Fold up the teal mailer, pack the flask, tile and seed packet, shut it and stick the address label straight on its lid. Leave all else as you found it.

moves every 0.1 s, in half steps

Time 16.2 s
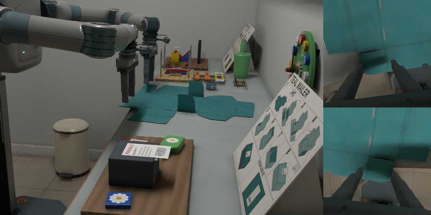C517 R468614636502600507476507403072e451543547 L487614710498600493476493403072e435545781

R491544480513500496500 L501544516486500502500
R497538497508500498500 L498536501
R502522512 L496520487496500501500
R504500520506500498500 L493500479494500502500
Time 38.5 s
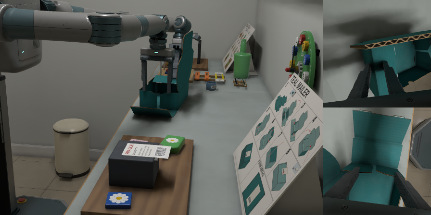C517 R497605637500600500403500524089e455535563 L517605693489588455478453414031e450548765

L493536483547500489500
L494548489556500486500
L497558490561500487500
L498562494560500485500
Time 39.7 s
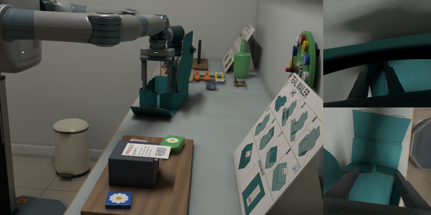C517 R497605637500600500403500524089e455535563 L517620693503600509476510403031e460544751

hold
hold
R494482527512508492460 L500502506500500500490
R490450562529518486460 L502502512496500501490
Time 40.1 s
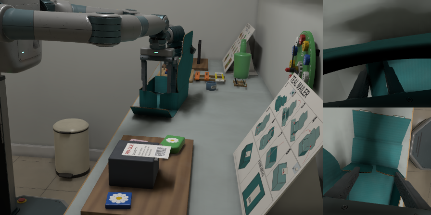C517 R497604638500600502403500525088e455535562 L517620693503600509476509403028e460544751

R485438612550532478460 L502500512496500501490
R486440641566542470460 L499498509500500500490
R495466661573546464460 L497498503502500499490
R510482663573548458481
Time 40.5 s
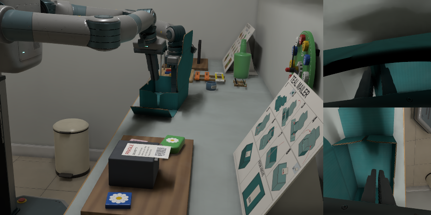C517 R496596659520593531411503546006e454539558 L517620695502600505476506403015e459544753

R521494657566544456500e501564535 L500502500506500498494
R522498646562540457500e503548549
R520506636554534460500e499570570
R519520626549530463500e489610583 L498500501
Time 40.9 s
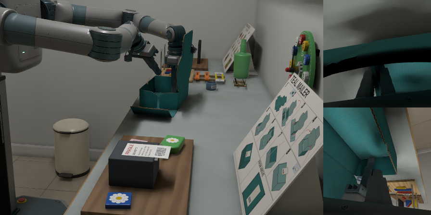C517 R500596685551569552427503568000e455548566 L518620695502600505476506403012e459544754

R517532598537524471500
R510536558 L497506499
R505538522 L497510499
R501540504 L499512498
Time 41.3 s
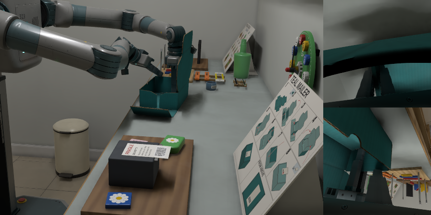C517 R502601698564553556434500575000e452564575 L518621695502600505476506403012e459544753

R500540500
R500540500 L499510496
hold
hold
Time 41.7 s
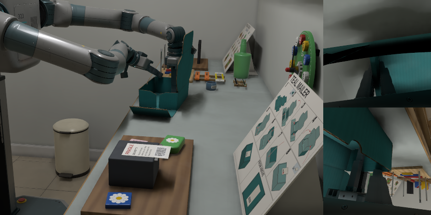C517 R502602697565550557434500576000e451568574 L518621695502600506476506403013e459545753

hold
hold
L497504499506500500510
L497504499506500500507
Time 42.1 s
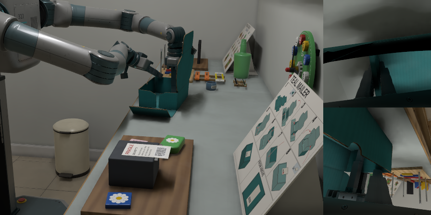C517 R501604697565551557434499575000e451568575 L517622695502600505476506403023e459545753

hold
hold
R497504497
R497508497
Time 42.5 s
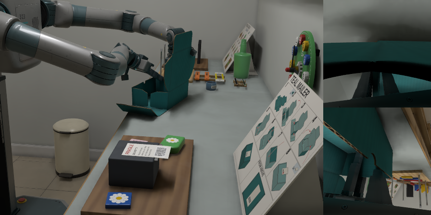C517 R502605698564552556434499575000e451569575 L518622695501600508476508403020e459545753

R499514498
hold
R499514498
hold
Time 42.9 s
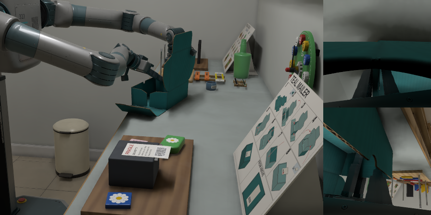C517 R502606698564552556434500575000e450569575 L518622695502600508476508403020e459545752

hold
hold
R489494493498500501500 L499498496499500498490
R484476488500500500500e505486488
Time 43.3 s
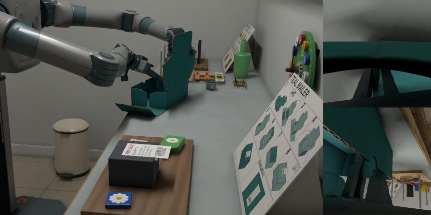C517 R501606697564552556434499576000e450570575 L518622695502600507475507403017e459545753

R493456492504500505500e509472489
R512446498507502510500e511464496 L499500503
R518458505507502510500e509470503
R512478511
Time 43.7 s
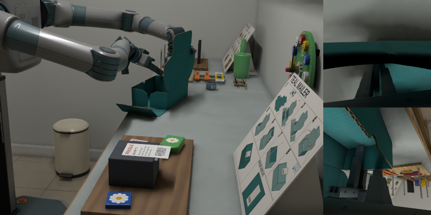C517 R502599698562553558435494576000e452565574 L517622694501600504475505403014e459545753

L499502504508496498495
R499498504
hold
hold
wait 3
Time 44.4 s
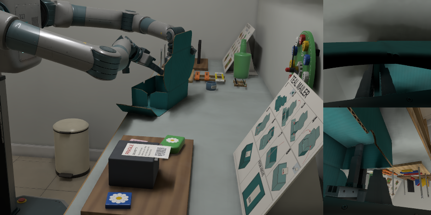C517 R503598699562553558435493576000e452564575 L517622694501600504475504403014e459545754

L499502504508492498490
L500502506508488498500
L499504509510482499496
L497504509510478499500
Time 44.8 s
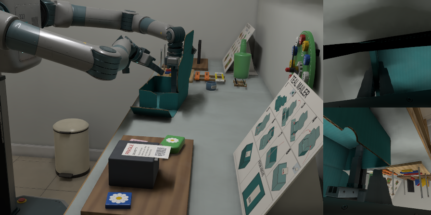C517 R503598699562553558435493576000e452564575 L517621695502600503479504402010e458545754

L497504509510476499500
L495504510510478499500
L496502508511484501500
L498502507509490501500
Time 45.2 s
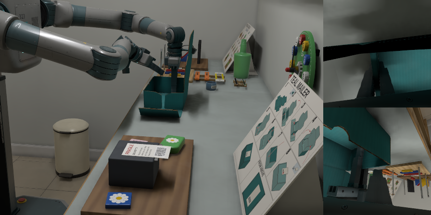C517 R503598699562553558435493576000e452564575 L517621695501600504489504401010e458545754

hold
hold
L497504505
hold
R499500496500494500500 L497504505509500501507
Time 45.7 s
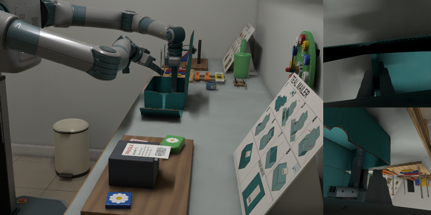C517 R503598699562553558435493576000e452564575 L517622695501600504490504401011e458545754

R501504491500484500500 L497504505511506501500
R502510487500482500500 L499502503508510499500
R501520491
R501528496500494500500
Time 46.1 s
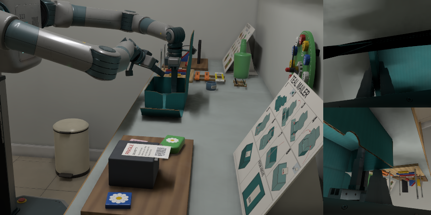C517 R504600697557553563429493570000e452563571 L517622696502600505487505401012e458545754

R501532504
R501532504 L496496501
R500532500
hold
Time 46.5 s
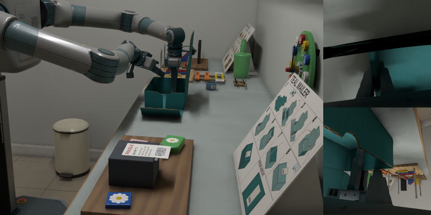C517 R504601698557550565428493569000e451566571 L517622696502600505487505401012e458545754

hold
L496496501507502502510
L496496501507502502507
L498496501
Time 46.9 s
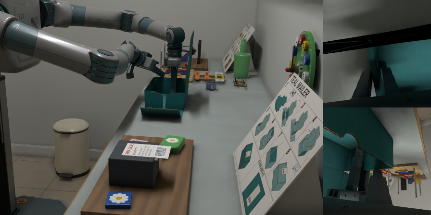C517 R504601698558550565428493569000e451566571 L517622696501600506486506401019e458545754

hold
R498534494
R498540494 L500498500502500499500
R500542494 L500498500
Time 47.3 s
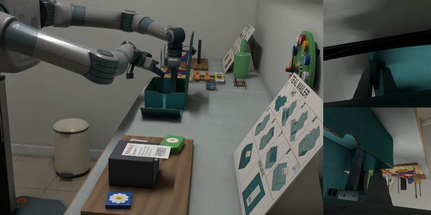C517 R504601698558549565428494569000e451567571 L517622696501600508486508401019e459545753

hold
hold
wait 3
L503502501
hold
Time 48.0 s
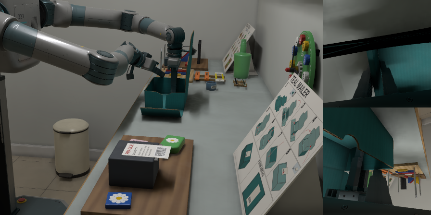C517 R504601698558549566428493569000e451568571 L517622696501600508486508401019e459545753

hold
hold
hold
R498508492e509470503
R498480492e514454506
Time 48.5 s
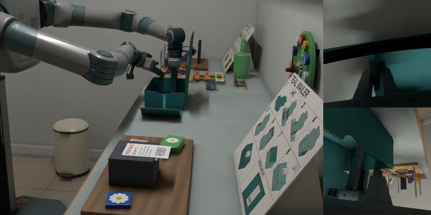C517 R504601698558549565428493569000e451567571 L517622696501600508486508401019e459545753

R499474496e514454504
Re509466503
hold
R495492497
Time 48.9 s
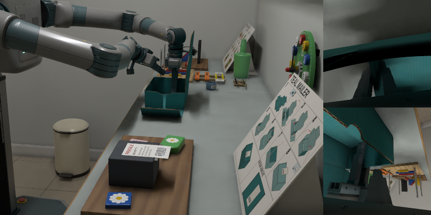C517 R504598698557553563429493570000e453561571 L518622696501600508486508401019e459545753

hold
hold
R491500465485480500500 L497498499500500500490
R484500431473460500500 L497498499
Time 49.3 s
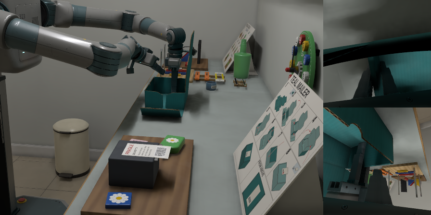C517 R504598697555554564427494568000e453559570 L517622696501600508486508401014e459545753

R482496403462446500500
R482496397461444502500
R482494399461446502500e498340454 Le507502489
R485492402463448501500
